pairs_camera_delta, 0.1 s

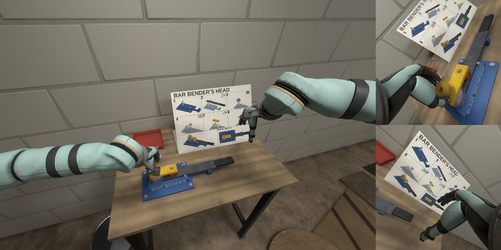R 196 17 477, 0 79 61, -1 -61 79, 76, tips 13 -5 104, 18 83 106, 3 84 105. L -125 151 518, 0 79 61, -16 60 -78, 34, tips 13 -15 104, 18 -62 106, 4 -62 105. Base. Camera 548, 0 -79 -61

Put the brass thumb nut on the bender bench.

R: position x=-16 y=+6 z=+0 rotation rx=+0.0 ry=-0.6 rz=-0.4 grip=-21 thumb thumb_x=+0 thumb_y=+11 thumb_z=+0 index index_x=+0 index_y=-11 index_z=+0 middle middle_x=+0 middle_y=-12 middle_z=+0 | L: position x=-4 y=-9 z=-12 rotation rx=+0.1 ry=+0.5 rz=+1.0 grip=-15 thumb thumb_x=+3 thumb_y=-25 thumb_z=-7 index index_x=-1 index_y=+20 index_z=-6 middle middle_x=+0 middle_y=+9 middle_z=-3 | base forward=+0 left=+0 turn_left=+0.0
